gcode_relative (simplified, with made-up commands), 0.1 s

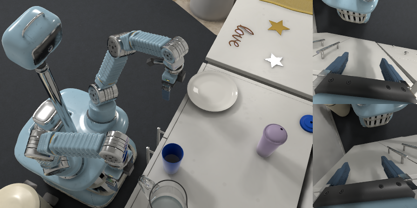R 424 -203 3, 0 0 -100, 0 100 0, 94. L 424 202 4, 0 0 -100, 0 100 0, 94. Camera 689 -486 1032, -23 48 -84, 90 44 1

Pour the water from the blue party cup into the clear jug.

T1 G91 G1 X-0.9 Y-0.2 Z13.5
T2 G91 G1 X0.6 Y0.5 Z13.4
